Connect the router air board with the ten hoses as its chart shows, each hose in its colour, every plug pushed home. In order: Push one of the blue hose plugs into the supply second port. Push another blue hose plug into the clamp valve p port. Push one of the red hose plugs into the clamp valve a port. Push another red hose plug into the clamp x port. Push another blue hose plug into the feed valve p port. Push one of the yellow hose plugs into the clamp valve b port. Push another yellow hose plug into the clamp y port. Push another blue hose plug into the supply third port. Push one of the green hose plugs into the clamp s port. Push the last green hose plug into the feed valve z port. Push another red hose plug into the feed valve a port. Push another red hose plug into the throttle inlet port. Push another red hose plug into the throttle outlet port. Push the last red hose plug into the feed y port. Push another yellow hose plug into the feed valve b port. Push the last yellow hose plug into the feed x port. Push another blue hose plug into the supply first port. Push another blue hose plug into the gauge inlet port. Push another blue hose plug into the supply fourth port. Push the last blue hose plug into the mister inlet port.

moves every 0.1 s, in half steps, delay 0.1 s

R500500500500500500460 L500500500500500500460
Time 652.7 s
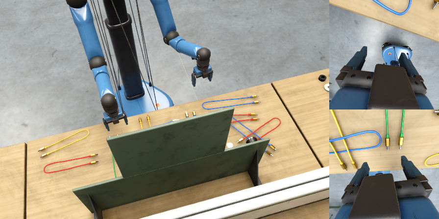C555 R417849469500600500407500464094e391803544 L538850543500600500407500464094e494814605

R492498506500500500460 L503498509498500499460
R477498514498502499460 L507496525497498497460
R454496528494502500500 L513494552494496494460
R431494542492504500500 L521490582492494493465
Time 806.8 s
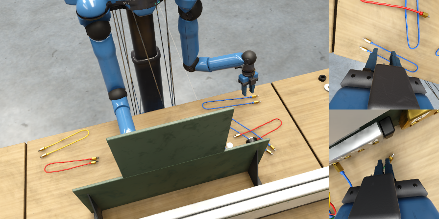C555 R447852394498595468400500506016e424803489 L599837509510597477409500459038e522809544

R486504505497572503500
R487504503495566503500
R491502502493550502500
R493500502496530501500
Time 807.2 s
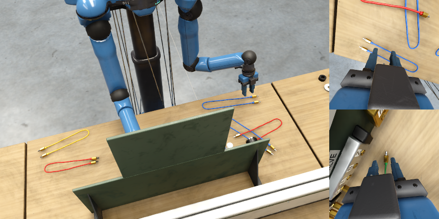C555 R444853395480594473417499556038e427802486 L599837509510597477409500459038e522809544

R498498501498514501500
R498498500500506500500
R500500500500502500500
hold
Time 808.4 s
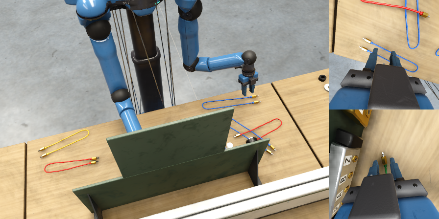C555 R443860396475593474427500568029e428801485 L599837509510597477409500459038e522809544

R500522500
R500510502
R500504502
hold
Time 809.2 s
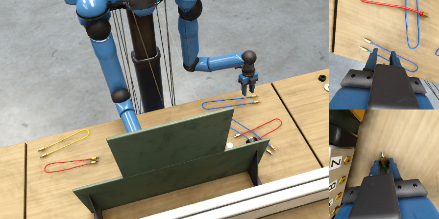C555 R444866396475593474427500568029e428801485 L599837509510597477409500459038e522809544

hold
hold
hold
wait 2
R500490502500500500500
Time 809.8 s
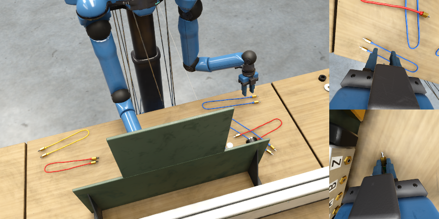C555 R444866396475593474427500568015e428801485 L599837509510597477409500459038e522809544

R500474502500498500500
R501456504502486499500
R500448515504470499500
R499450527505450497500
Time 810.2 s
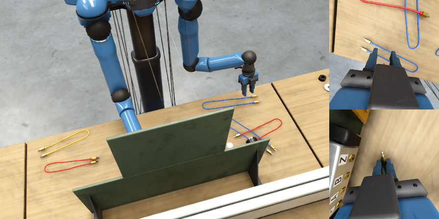C555 R444860397477594474424499565015e427802486 L599837509510597477409500459038e522809544

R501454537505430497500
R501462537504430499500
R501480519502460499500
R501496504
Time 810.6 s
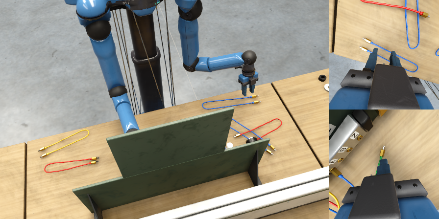C555 R444850404491595469403499525000e422806496 L599837509510597476409500459038e522809544

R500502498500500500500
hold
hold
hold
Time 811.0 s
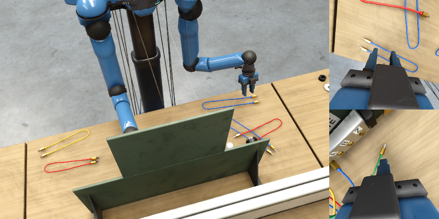C555 R444850404494595469402500520000e422806497 L600837509510597477409500459038e522809544

R499498498500508500538
R500500494500520500500
R502506486500536502500
R502512478498550501500
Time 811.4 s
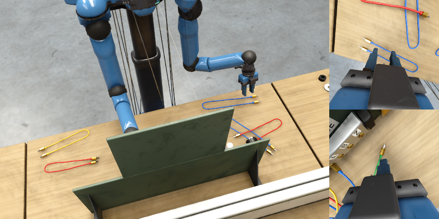C555 R444850403491595470404500527000e423805496 L599837509510597476409500459038e522809544

R502512476496556501500
R502510478495554503500
R502508486495540503500
R500504492496524501500
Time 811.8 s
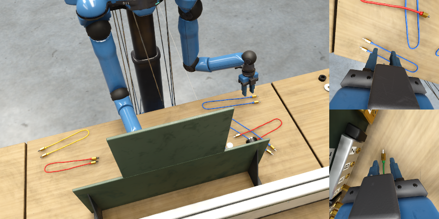C555 R445853398477594474424499565038e428802487 L600837509510597477409500459038e522809544

R499502498498512500500
hold
hold
hold
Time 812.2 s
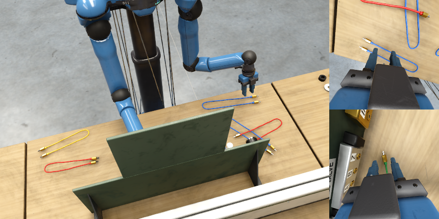C555 R444853397475593475430500571038e428802486 L599837509510597477409500459038e522809544

hold
hold
R502498499
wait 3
R498510500500500502491
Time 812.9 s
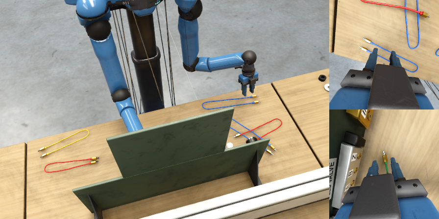C555 R445853397475593475429500571038e428802486 L599837509510597477409500459038e522809544

R497522497
R495534495
R495542495
R497542497500498500500
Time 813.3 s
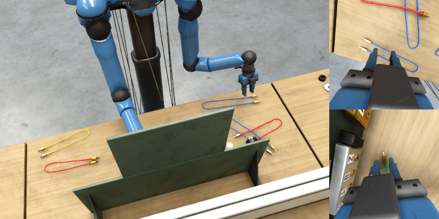C555 R444858396474593475429500571029e428801485 L599837509510597477409500459038e522809544

R498534500
R498522501
R500512502
hold
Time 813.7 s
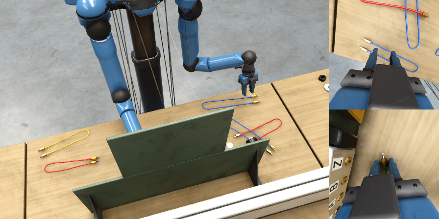C555 R444865396474593474429500570029e428801485 L599837509510597477409500459038e522809544

R500502500
hold
R500502500500500500471
hold
hold
